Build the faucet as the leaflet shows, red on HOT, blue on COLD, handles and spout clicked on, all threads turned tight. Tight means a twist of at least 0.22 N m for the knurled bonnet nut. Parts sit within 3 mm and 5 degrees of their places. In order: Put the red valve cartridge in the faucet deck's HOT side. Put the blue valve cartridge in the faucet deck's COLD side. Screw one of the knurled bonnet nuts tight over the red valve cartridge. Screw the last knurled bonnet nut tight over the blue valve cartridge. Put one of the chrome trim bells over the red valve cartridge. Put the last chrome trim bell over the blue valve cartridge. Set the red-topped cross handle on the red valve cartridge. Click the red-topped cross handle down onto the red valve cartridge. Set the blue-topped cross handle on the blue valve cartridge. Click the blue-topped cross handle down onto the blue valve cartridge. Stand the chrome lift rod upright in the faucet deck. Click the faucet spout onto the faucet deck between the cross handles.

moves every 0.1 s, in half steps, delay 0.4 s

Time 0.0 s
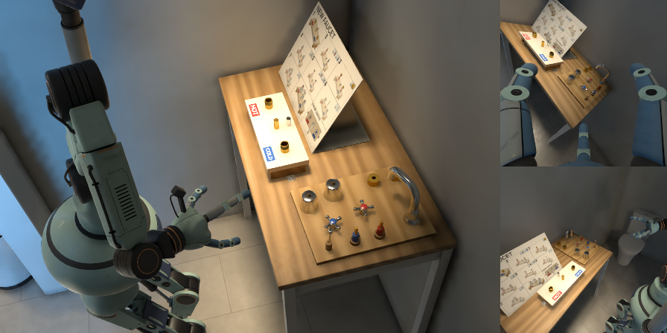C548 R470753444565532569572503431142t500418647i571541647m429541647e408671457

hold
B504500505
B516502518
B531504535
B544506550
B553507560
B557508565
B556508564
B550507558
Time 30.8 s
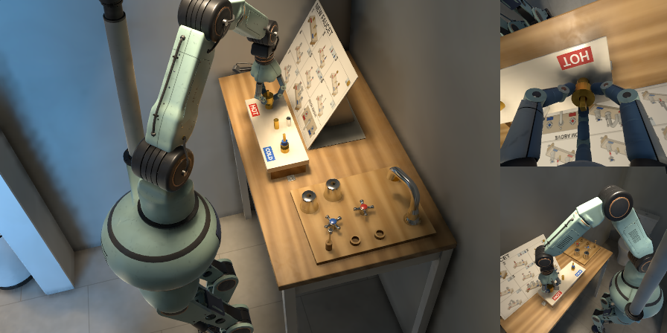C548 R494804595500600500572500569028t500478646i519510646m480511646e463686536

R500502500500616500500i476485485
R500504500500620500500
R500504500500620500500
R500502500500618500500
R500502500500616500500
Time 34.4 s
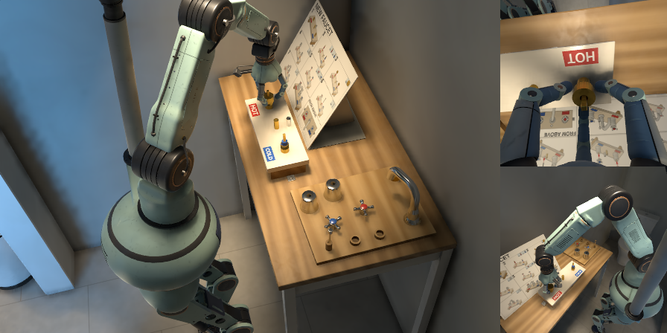C548 R494804595500600500519500598040t500472646i525514647m476514646e464686536

R500500500500384500500
R500500500500384500500
R500500500500384500500
R500500500500384500500
R500500500502384501500
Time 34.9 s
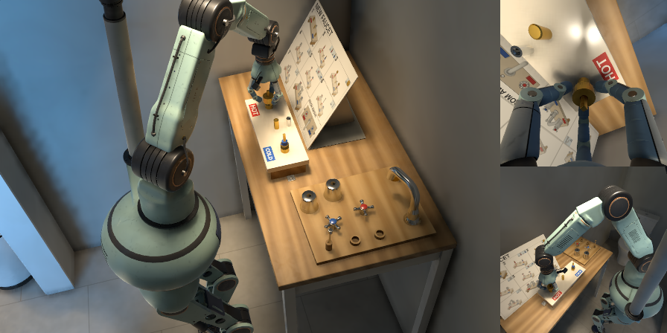C548 R494804595500600500422500562040t500472646i525514647m476514646e464686536

R498498499502388501500
R500498500500402500500
R500500500500422500500
R500502500500456500500
R500500500
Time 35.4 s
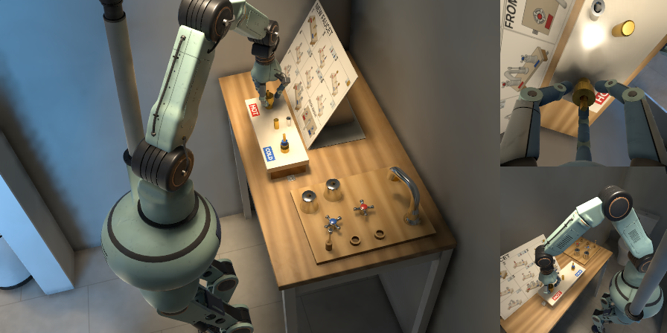C548 R494804595500600500408500460040t500472646i525514647m476514646e464686536

R500500500500498500500
hold
R500500500
Rt500504500i495498500m504498500
hold
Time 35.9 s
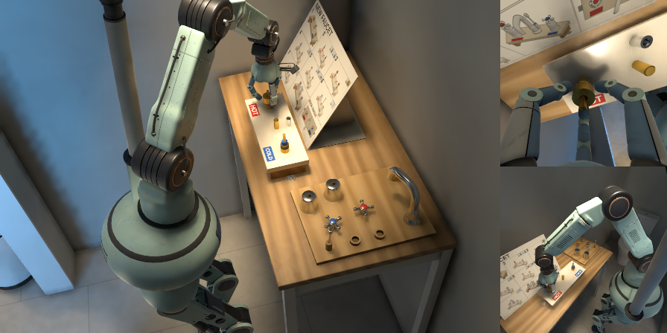C548 R494804595500600500437500422040t500472646i525514647m476514646e464686536

Rt500504500m504497500
Rt500504500i496497500m504497500
Rt500499500i500499500m504497500
Rt500507498i490494496m509495496
Rt500515493i480489489m519489489
Rt500519491i476487486m522487486
R500500500500506500500
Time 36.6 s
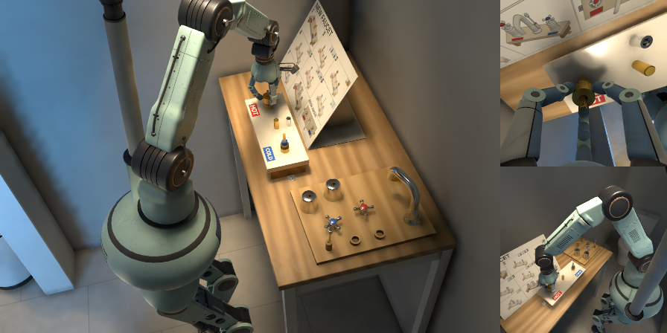C548 R494804595500600500437500423032t500476647i521512647m479512647e464686536

R500498500500530500500
R500498500500562500500t500518492m522486487
R500500500500590500500i476487486
R500500500500606500500t500519491m522486486
R500498500500614500500t500520490i474486484m524485485
R500498500498618499500
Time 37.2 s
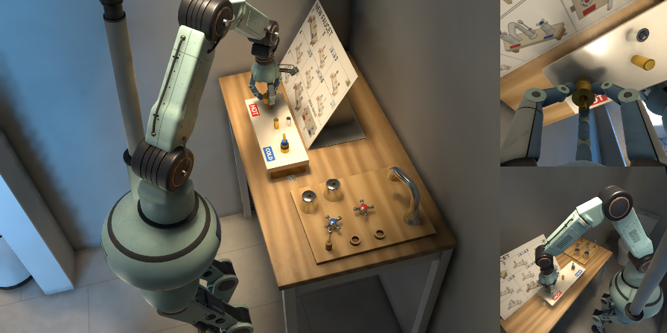C548 R494804595500600500420500440029t500477646i519511646m481512646e464686536

R500500500498618499500
R500500500500618500500
R500498500500616500500
R500498500500616500500
R500500500500618500500
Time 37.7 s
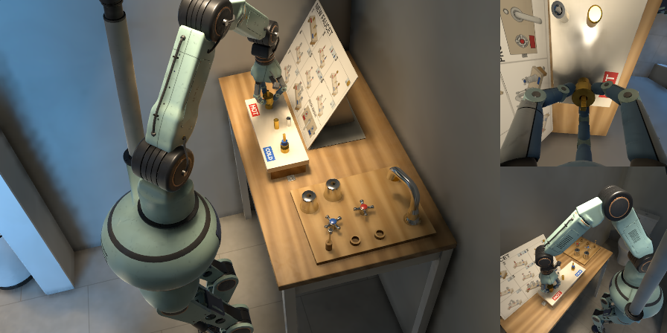C548 R494804595500600500408500540028t500478646i519511646m481512646e464686536

R500498500500618500500
R500498500500616500500m523484485
R500500500500616500500
R500498500500618500500
R500498500500616500500
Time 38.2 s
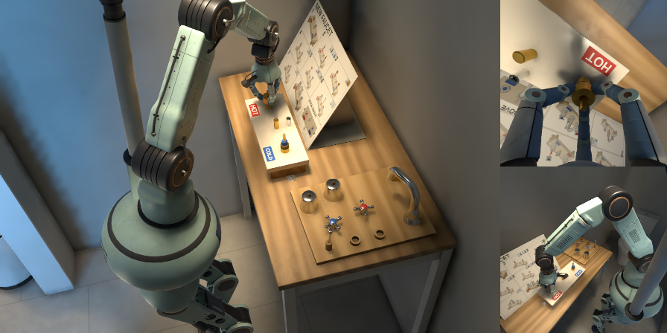C548 R494804595500600500494500600028t500478646i519511646m481512646e464686536

R500500500500618500500
R500500500500616500500
R500498500500618500500
R500498500500618500500
R500500500500618500500
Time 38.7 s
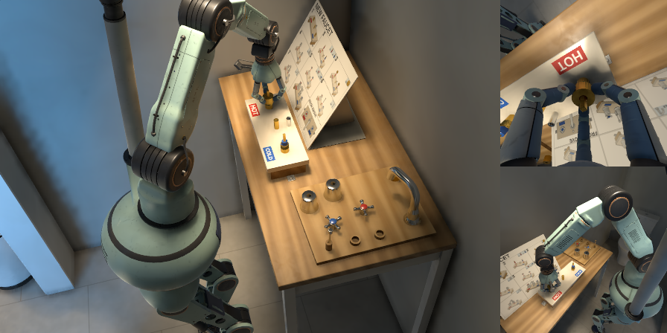C548 R494805595500600500586500551028t500478646i519511646m481511646e464686536

R500500500500618500500
R500498500500616500500
R500498500500616500500
R500500500500616500500
R500498500500616500500
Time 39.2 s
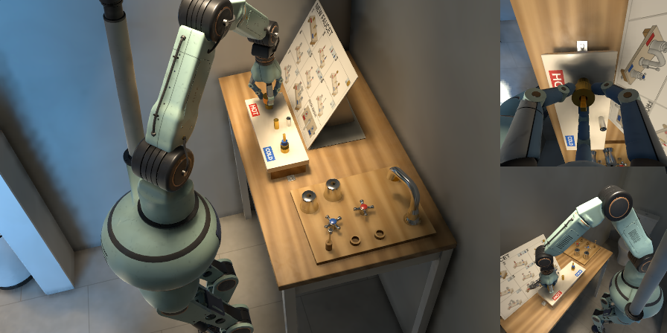C548 R494805595500600500584500446028t500478646i519511646m481511646e464686536

R499498502500600500500
R499500502500578500500
R500498500500544500500
R500498500500516500500
hold
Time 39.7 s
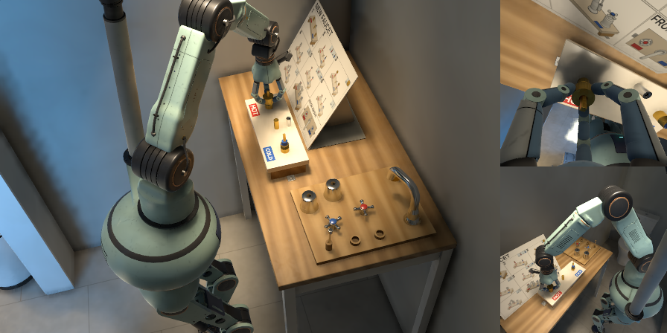C548 R494805595500600500495500400028t500478646i519511646m481512646e464686536

hold
hold
hold
hold
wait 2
R499498502500498500500t500510496i487493494m512491494
